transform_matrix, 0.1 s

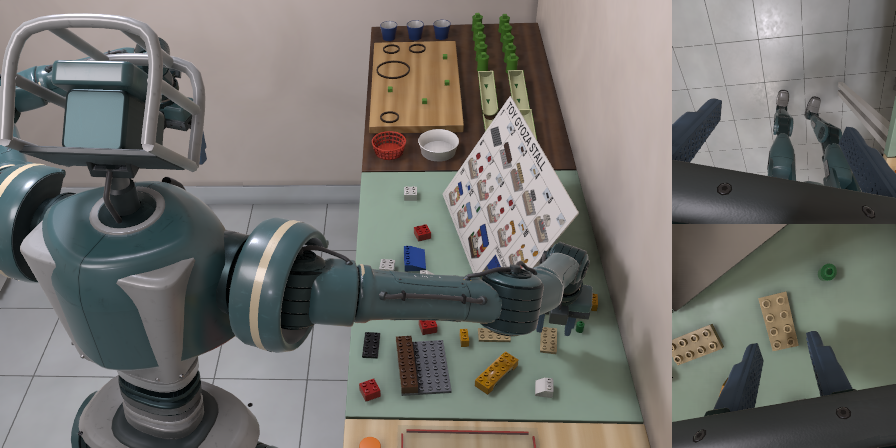R 479 -548 63, 17 2 -99, 16 -99 0, 42. L 428 213 353, 0 0 -100, 0 -100 0, 110. Base. Camera -623 -616 1257, 69 32 -65, 38 -92 -6
right matrix: 0.973 0.157 0.168 0.479 0.155 -0.988 0.024 -0.548 0.170 0.003 -0.985 0.063; gripper: 0.042
left matrix: 1.000 0.000 -0.001 0.428 0.000 -1.000 -0.001 0.213 -0.001 0.001 -1.000 0.353; gripper: 0.110
base: 0.000 0.000 0.000

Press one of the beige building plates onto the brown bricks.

right matrix: 0.973 0.157 0.168 0.485 0.156 -0.988 0.024 -0.545 0.170 0.003 -0.985 0.051; gripper: 0.048
left matrix: 1.000 0.000 -0.001 0.429 0.000 -1.000 -0.001 0.213 -0.001 0.001 -1.000 0.353
